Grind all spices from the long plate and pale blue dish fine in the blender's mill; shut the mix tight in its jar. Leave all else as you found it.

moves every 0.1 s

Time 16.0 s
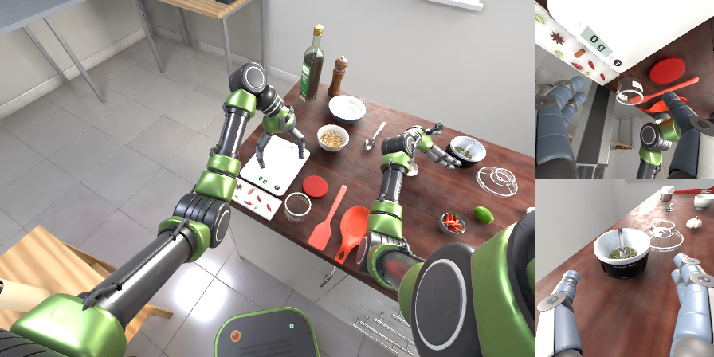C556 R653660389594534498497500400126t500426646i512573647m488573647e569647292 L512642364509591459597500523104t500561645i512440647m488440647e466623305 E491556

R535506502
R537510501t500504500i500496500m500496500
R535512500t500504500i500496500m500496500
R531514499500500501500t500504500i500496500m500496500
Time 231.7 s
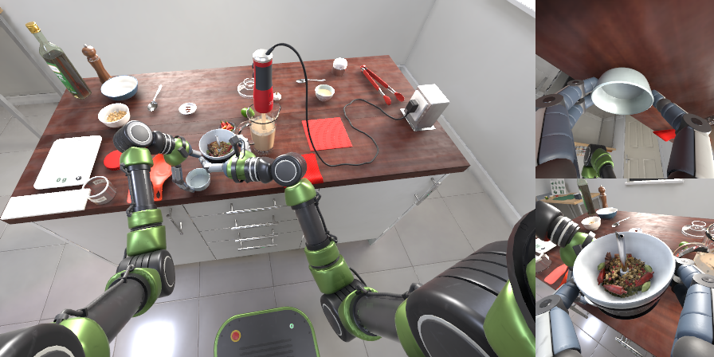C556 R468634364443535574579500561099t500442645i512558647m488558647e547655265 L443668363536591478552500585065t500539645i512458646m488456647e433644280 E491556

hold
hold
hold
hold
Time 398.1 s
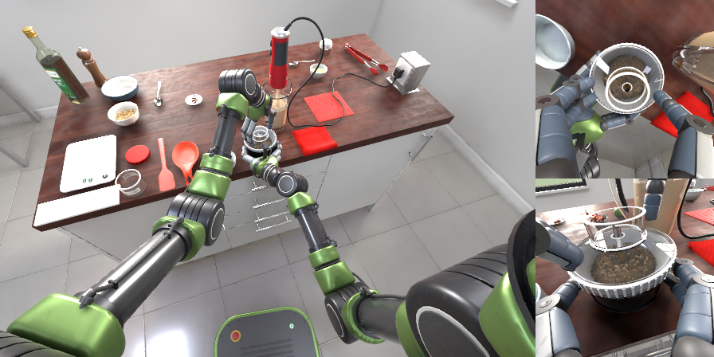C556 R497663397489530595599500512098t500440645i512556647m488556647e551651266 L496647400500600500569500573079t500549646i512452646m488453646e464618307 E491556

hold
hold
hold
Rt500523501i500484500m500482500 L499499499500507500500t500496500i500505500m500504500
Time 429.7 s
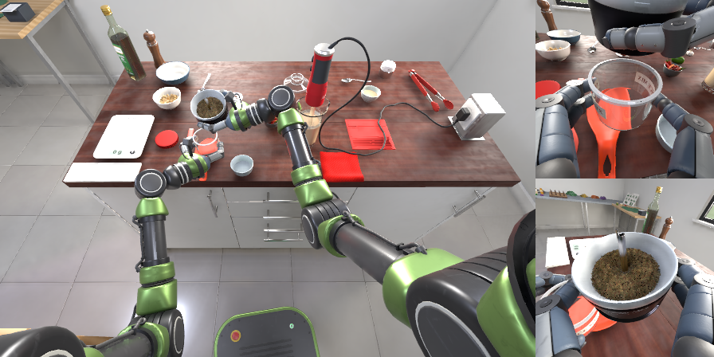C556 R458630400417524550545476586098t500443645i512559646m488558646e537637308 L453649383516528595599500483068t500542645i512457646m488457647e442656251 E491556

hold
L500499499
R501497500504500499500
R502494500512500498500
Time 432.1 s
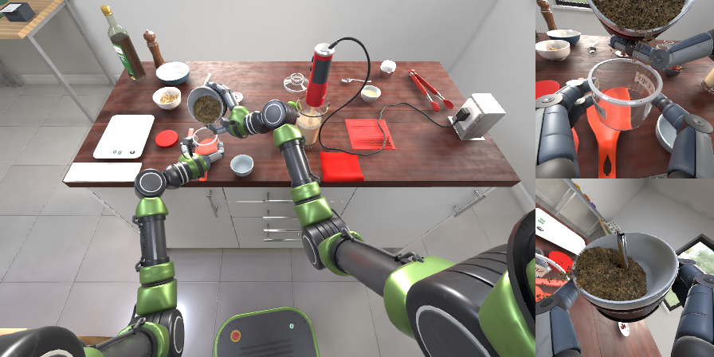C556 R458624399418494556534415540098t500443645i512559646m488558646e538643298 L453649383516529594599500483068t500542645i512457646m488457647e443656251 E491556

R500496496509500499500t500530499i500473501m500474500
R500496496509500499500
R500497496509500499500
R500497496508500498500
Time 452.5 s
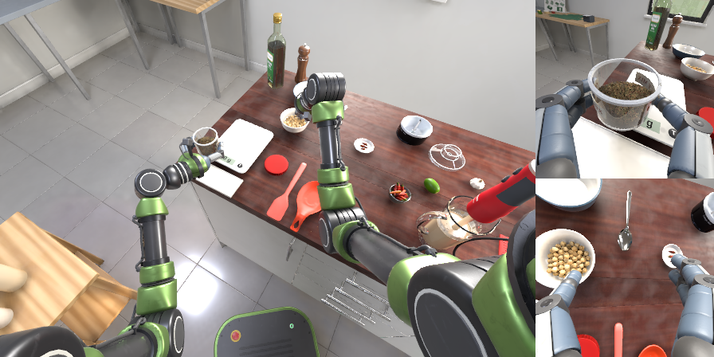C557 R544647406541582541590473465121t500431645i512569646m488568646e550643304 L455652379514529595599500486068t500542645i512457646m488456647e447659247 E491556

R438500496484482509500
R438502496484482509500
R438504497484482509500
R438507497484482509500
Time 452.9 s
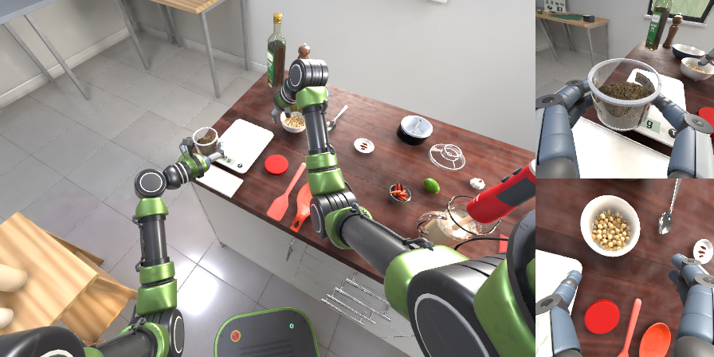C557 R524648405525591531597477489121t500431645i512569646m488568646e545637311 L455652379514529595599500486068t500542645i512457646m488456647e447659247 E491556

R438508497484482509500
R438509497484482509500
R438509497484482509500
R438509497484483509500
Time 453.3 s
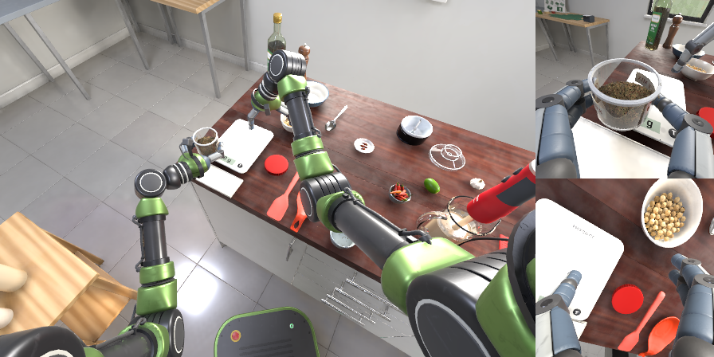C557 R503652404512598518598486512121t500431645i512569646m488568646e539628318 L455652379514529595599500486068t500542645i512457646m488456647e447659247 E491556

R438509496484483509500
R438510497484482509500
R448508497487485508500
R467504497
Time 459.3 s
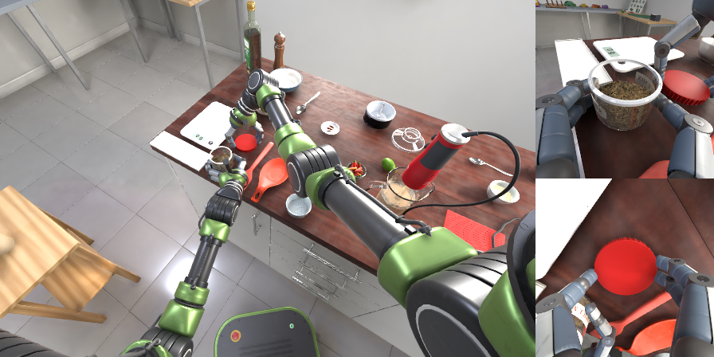C556 R478668404500600500595500531074t500454645i512547647m488546647e524609328 L459666380457529586590500544068t500542645i512457646m488456647e444655241 E491556

hold
R498481496
R496463494
R492451490
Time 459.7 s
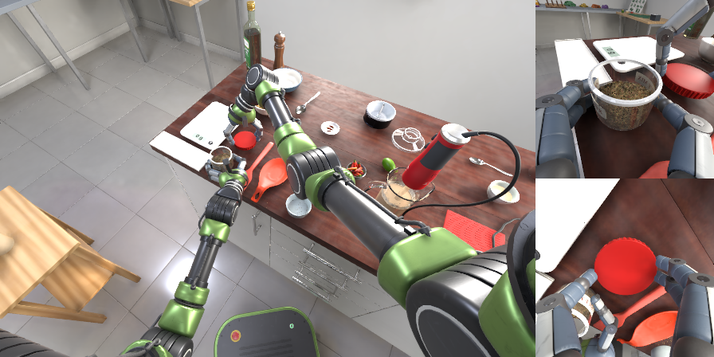C556 R477664403500600500595500531074t500454645i512547647m488546647e524610327 L459667380457529586590500544068t500542645i512457646m488456647e444655241 E491556

R489451485
R484461478500501499500
R479471470
R473484462499502500500
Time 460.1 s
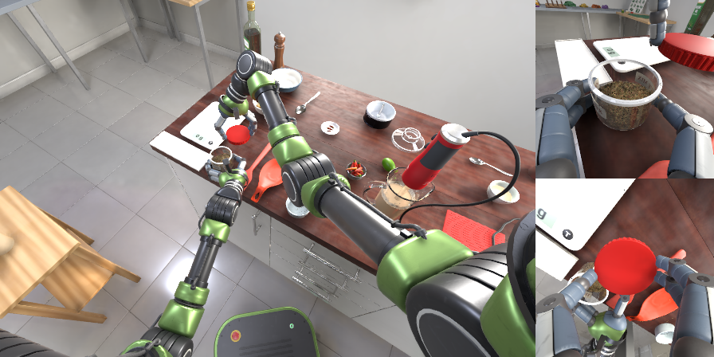C556 R472649396500600500595500531074t500454645i512547647m488546647e521613324 L459666380457529586590500544068t500542645i512457646m488456647e444655241 E491556

R470492458500502500500
R470500459499502500500
R474504465500502500500
R479507473
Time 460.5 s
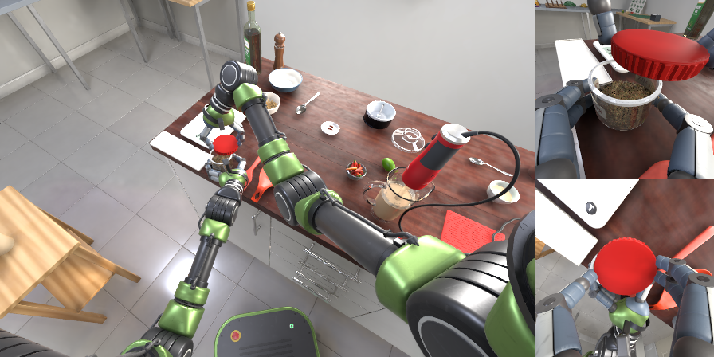C556 R462649384500600500596500528074t500454645i512547647m488546647e518620317 L459666380457529586590500544068t500542645i512457646m488456647e444655241 E491556

R484509480
R490508487 L501499499
hold
hold
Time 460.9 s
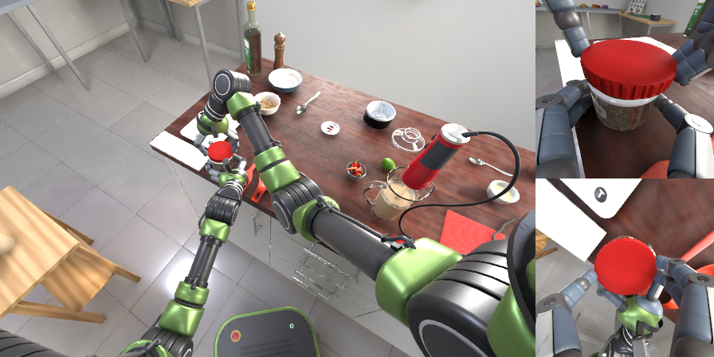C556 R459652381500600500596500528074t500454645i512547647m488546647e516623314 L459666380457529586590500544068t500542645i512457646m488456647e444655241 E491556

hold
hold
R500500499
R500503498
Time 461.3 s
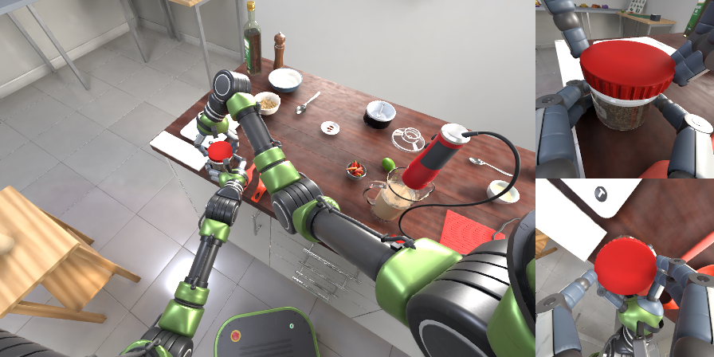C556 R459652380500600500596500528074t500454645i512547647m488546647e516623313 L460666380457529586590500544068t500542645i512457646m488456647e444655241 E491556

R500505498
R500507498
R501507499
R501507499
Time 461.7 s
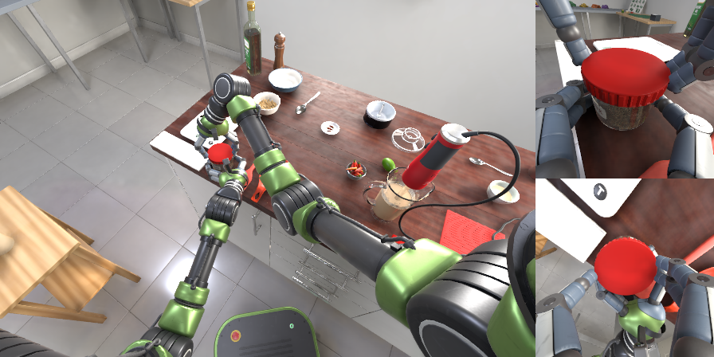C556 R459654380500600500596500528074t500454645i512547647m488546647e516623313 L460666380457529586590500544068t500542645i512457646m488456647e444655241 E491556

R501506499
R500506499
R500506499
R500505499
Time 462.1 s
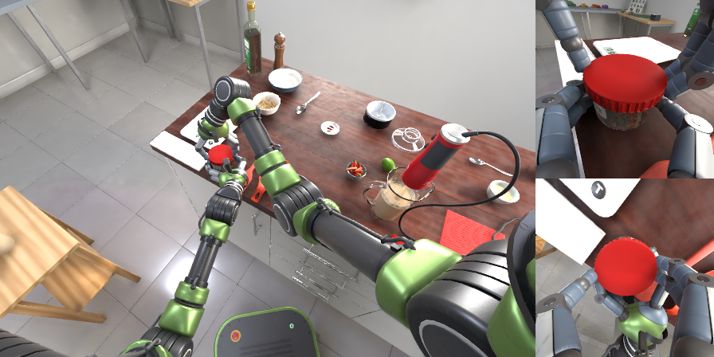C556 R459656380500600500596500528074t500455645i512547646m488546647e517624313 L459666380457529586590500544068t500542645i512457647m488456647e444655241 E491556

R501499499
hold
hold
hold
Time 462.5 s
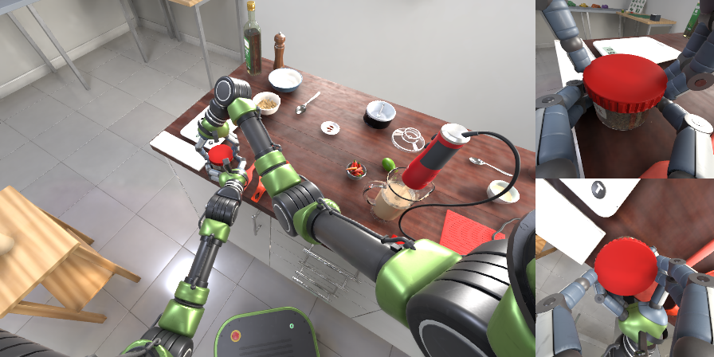C556 R459656380500600500596500528074t500455645i512547647m488546647e517624313 L460666380457529586590500544068t500542645i512457646m488457647e444655241 E491556

hold
hold
hold
hold
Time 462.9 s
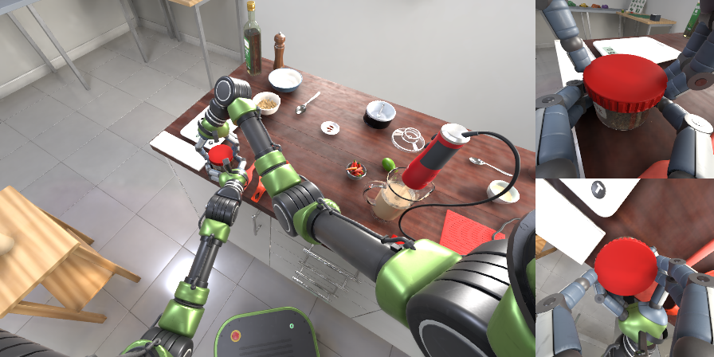C556 R459656380500600500596500528074t500455645i512547647m488546647e517624313 L460666380457529586590500544068t500542645i512457647m488457647e444655241 E491556

R500499499500507499500 L501500499500497500500
R500499499500514499500 L501500499500493500500
R500499499500519499500 L501500500500490500500
R501499500501521500500 L501499500500489501500
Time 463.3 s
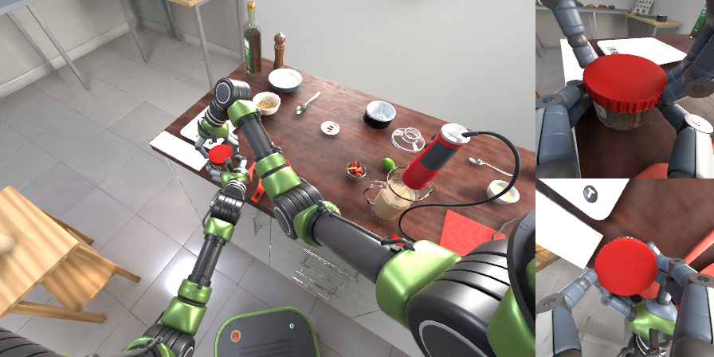C556 R459656380500600500599500514074t500455645i512547647m488546647e517625311 L460667380452529583586500551068t500542645i512457647m488457647e445655243 E491556

R501499499501522500500 L501500500500489501500
R501499499500523499500 L501499500500489501500
R500499499500523499500 L501499499500488500500
R501499499500522499500 L501499500500488500500
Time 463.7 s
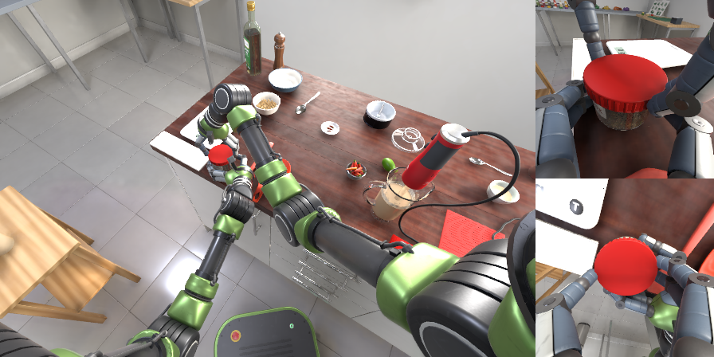C556 R458656380500600500599500489074t500455645i512546647m488546647e518628308 L460666380442529576579501561068t500542645i512457647m488457647e446655246 E491556

R501499500500522500500 L500499500500488500500
R501499500500522500500 L501499500500489500500
R501499499500523500500 L500500500500489500500
R501499499501523499500 L500499500500489500500
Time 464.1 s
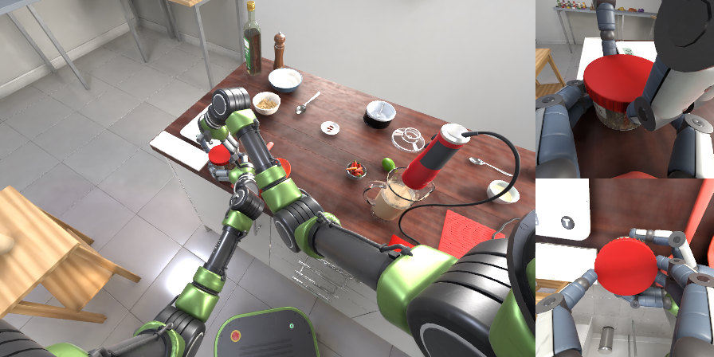C556 R459656380500600499594500465074t500455645i512546646m488546647e518630306 L460666380433529568571501570068t500542645i512457647m488457647e449654250 E491556

R501499499501522499500 L500499500500488500500
R501499499500521499500 L500499500500489500500
R501499499500515500500 L500499500500492500500
hold
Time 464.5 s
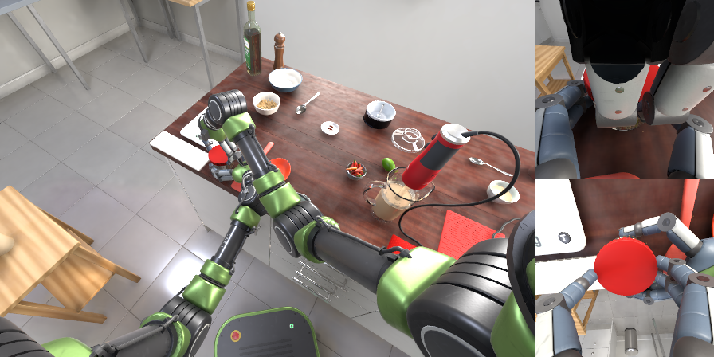C556 R458656381500600500584500446074t500455645i512546646m488546647e517632304 L460666380426529560563501577068t500542645i512457647m488457647e452653255 E491556

hold
R501499499500501499500
hold
hold
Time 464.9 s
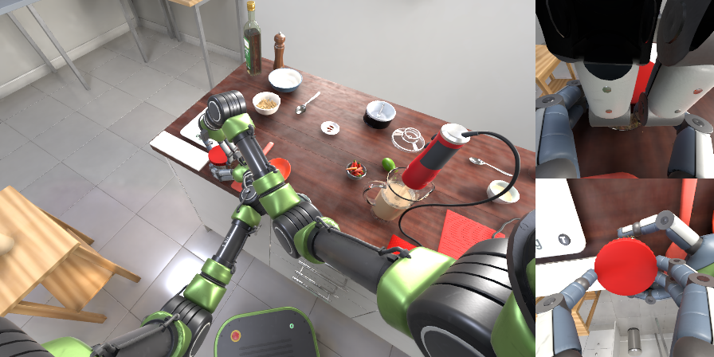C556 R458656381500600500583500444074t500455645i512546646m488546647e517632303 L460666380425529560563501578068t500542645i512457647m488457647e452653256 E491556

hold
Rt500520498i500483499m500484499
Rt500506500i500495500m500495500
Rt500499500i500501500m500501500
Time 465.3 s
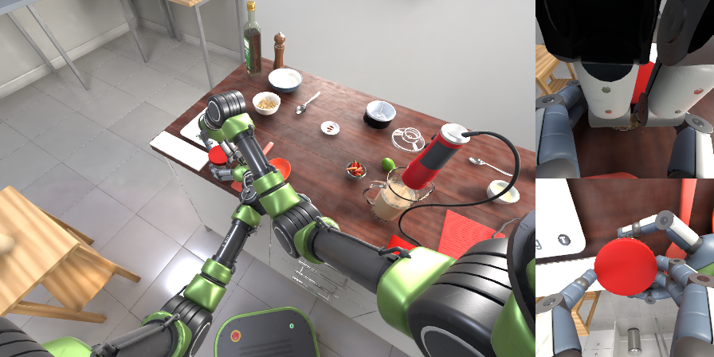C556 R459656381500600500583500444076t500453645i512547647m488546647e517632303 L460666380425529560563501578068t500542645i512457647m488457647e452653256 E491556

Rt500498500i500502500m500502500
Rt500498500i500504500m500504500
Rt500496500i500505500m500504500
Rt500494500i500505500m500506500
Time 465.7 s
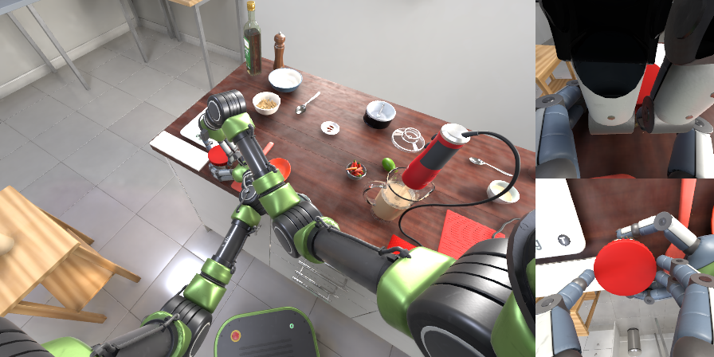C556 R459656381501600500583499444084t500449645i512551647m488550647e517632303 L459667380425529560563501578068t500542645i512457647m488457647e452653256 E491556

Ri500503500m500503500
Rt500498501i500501500
hold
R500499499500498500500
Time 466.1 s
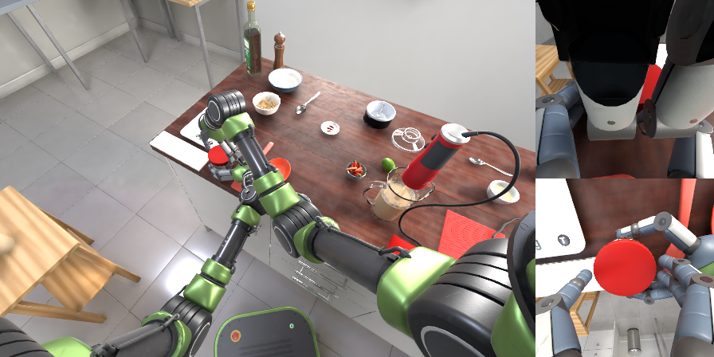C556 R459656381501600500583499445089t500446646i512553647m488552647e517632303 L459667380425529560563501578068t500542645i512457647m488457647e452653256 E491556

R500497499500492500500 L500499499500504500500
R500496499500486500500 L500499498500507500500
R501496499500481500500 L500499498500510500500
R500497498500479500500 L500499498501511500500
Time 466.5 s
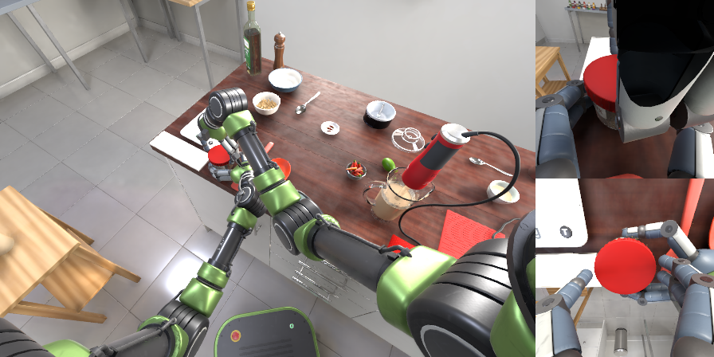C556 R459656380501600500591499458089t500446646i512553647m488552647e517631305 L459667380430529565568501573068t500542645i512457647m488457647e451653253 E491556

R500498498500478501500 L500499498501511500500
R500498499500478501500 L500499498500511500500
R501499499500478501500 L499499498500511500500
R501499499500478500500 L499499498500511500500
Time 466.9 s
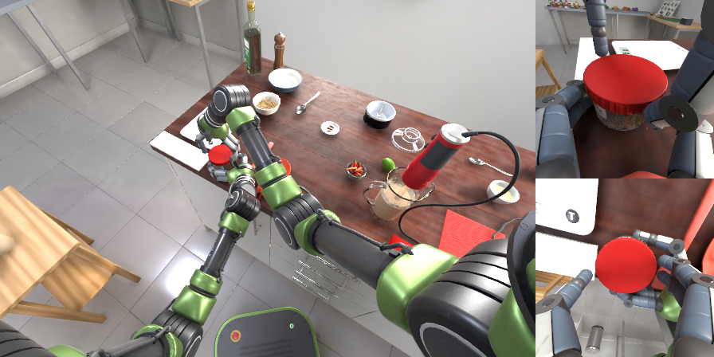C556 R459655380500600500598500481089t500446646i512553647m488552647e518629307 L460667380439529573577501564068t500542645i512457647m488457647e448654249 E491556

R501499498500478500500 L499499498500511500500
R500499499500478500500 L500499498500511500500
R500500499500478500500 L500499498500511500500
R500501498500478500500 L500499498501511500500
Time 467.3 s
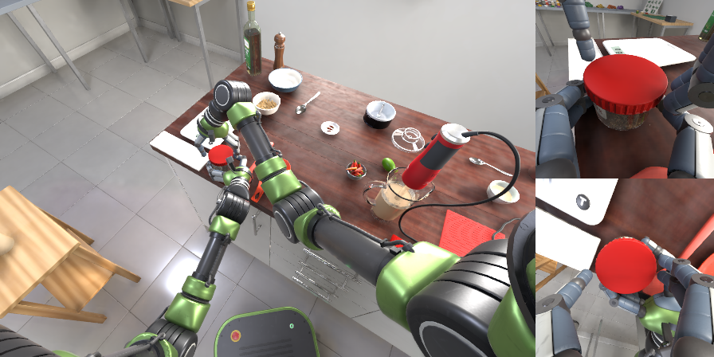C556 R459655380501600500600499506089t500446646i512553647m488552647e517627310 L460667380448529580584501554068t500542645i512457647m488457647e446655245 E491556

R501502498500478500500 L499499498501511500500
R501502499500479500500 L499499498501510500500
R500501499500485500500 L500499499500507500500
R500500499 L500499499500504500500
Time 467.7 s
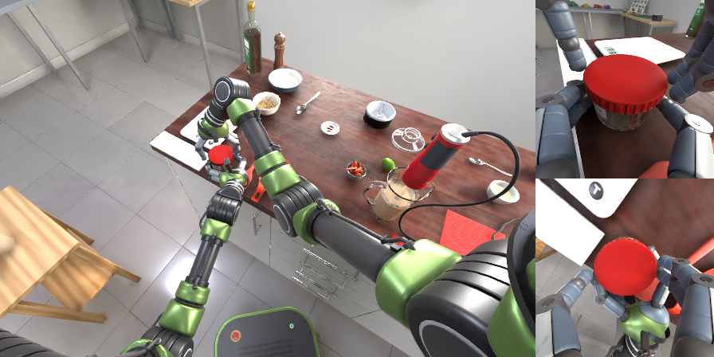C556 R459656380501600500596499527089t500446646i512553647m488552647e517624312 L459667380457529585589500545068t500542645i512457647m488457647e444655242 E491556

hold
hold
hold
L501499499
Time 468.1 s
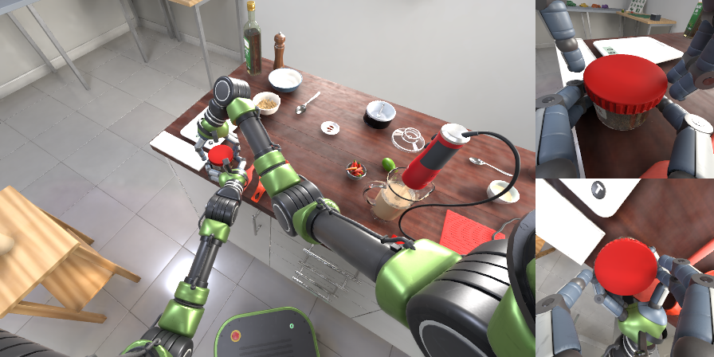C556 R459656380501600500596499528089t500446646i512553647m488552647e516624313 L459667380457529586590500544068t500542645i512457647m488457647e444655241 E491556

Rt500504500i500495500m500495500
hold
Rt500504500i500495500m500495500
Rt500504500i500495500m500495500
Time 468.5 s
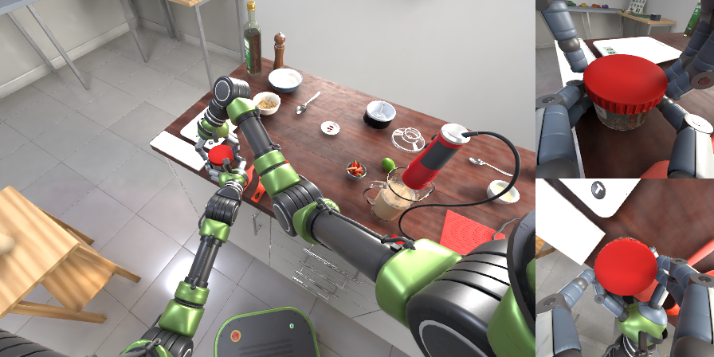C556 R459656380501600500596499528081t500450646i512549647m488548647e516624313 L459667380457529586590500544068t500542645i512457647m488457647e444655241 E491556

Rt500504500i500499500m500500499
Rt500504500m500501500
Rt500502500i500498500m500498500
Rt500512499i500489500m500488500
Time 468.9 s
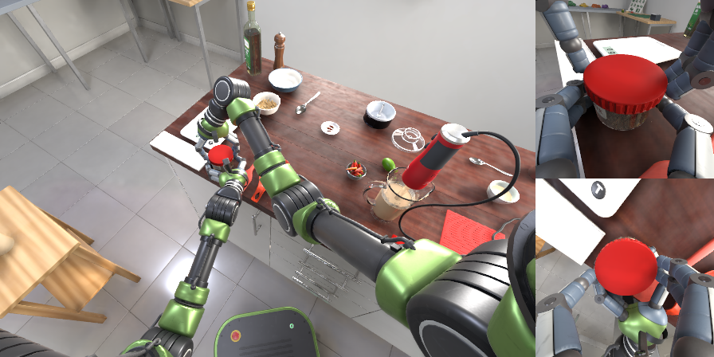C556 R459656380501600500596499528079t500452646i512549646m488549646e516624313 L459667380457529586590500544068t500542645i512457647m488457647e444655241 E491556

Rt500522497i500480499m500480499
Rt500527495i500476498m500477498
R501499499500502500500 L501499499500499500500
R501499499500508500500t500528495i500475497m500476497 L501499499500496500500
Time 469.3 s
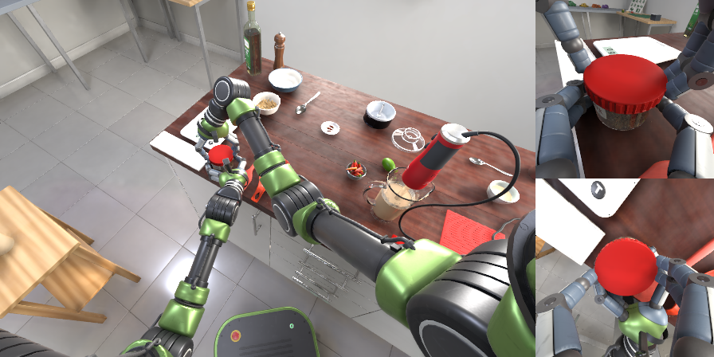C556 R459656380501600500596499527075t500455645i512547647m488547646e516624312 L460667380457529585589500545068t500542645i512457647m488457647e444655241 E491556

R501499499500515500500 L501499499500493500500
R501499499500520500500 L501499500500490500500
R500499499500522501500 L501499500500489500500
R501499499500522500500 L501499500500488500500
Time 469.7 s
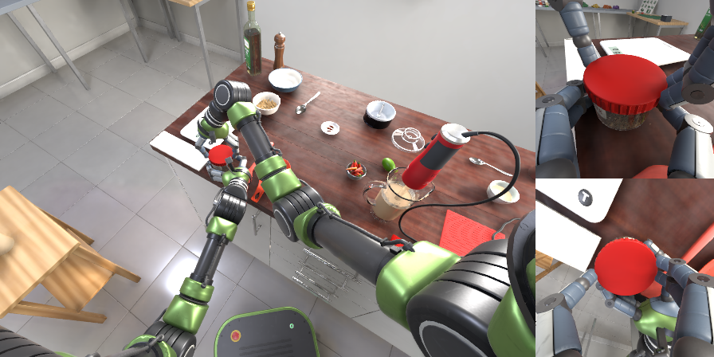C556 R459656380501600500600499507075t500455645i512547647m488547646e517626310 L460667380449529581584501554068t500542645i512457647m488457647e445655244 E491556

R500499499500522500500 L501499500500488500500
R500499499500522500500 L501499500500488500500
R501499499500523500500 L501499500501489500500
R501499499501523500500 L501499500501489500500
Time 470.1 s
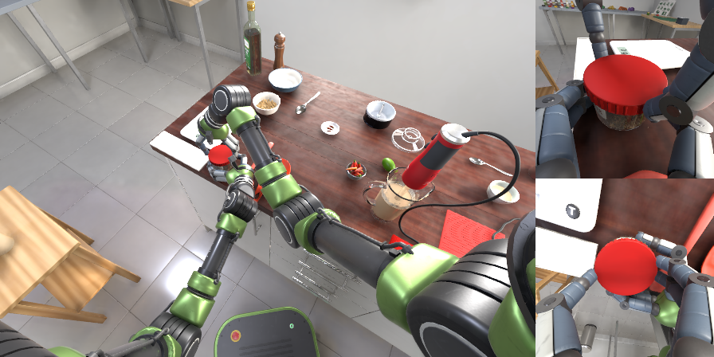C556 R459656380501600499598499482075t500455645i512547647m488547646e518629308 L460667380439529573577501564068t500542645i512457647m488457647e447654247 E491556

R501499499501523500500 L501499500500489500500
R501499499501522500500 L501499500500488500500
R501499499500522500500 L501499500500488500500
R501499499500522500500 L500499500500489500500
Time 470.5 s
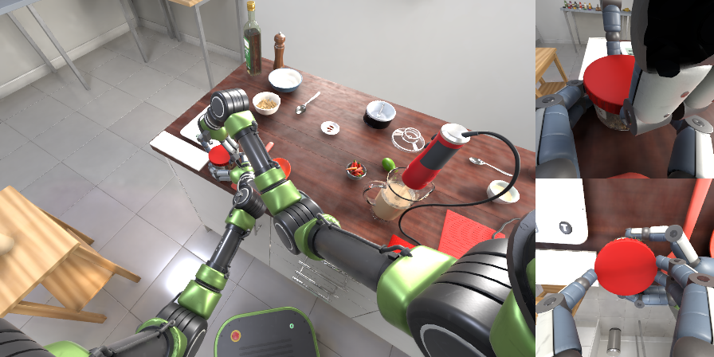C556 R459656381500600500591500458075t500455645i512547647m488547646e518631305 L460667380430529565568501573068t500542645i512457647m488457647e450654252 E491556

R501499499500520500500 L500499500500490500500
R501499499500514500500
hold
L500499499
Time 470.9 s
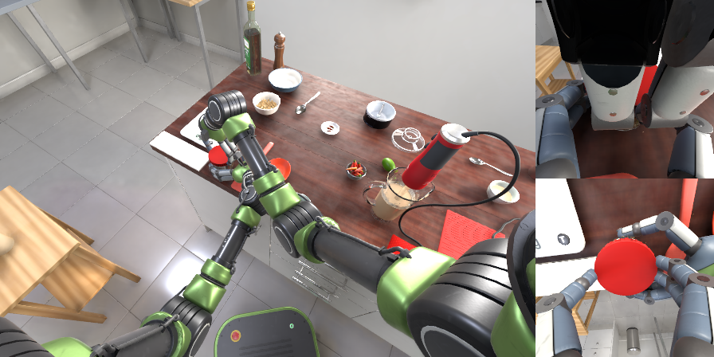C556 R459656380500600500584500445075t500455645i512547647m488547646e517632303 L460667380425529560563501578068t500542645i512457647m488457647e452653255 E491556

hold
hold
Rt500524497i500479498m500480498
Rt500510500i500491500m500491500
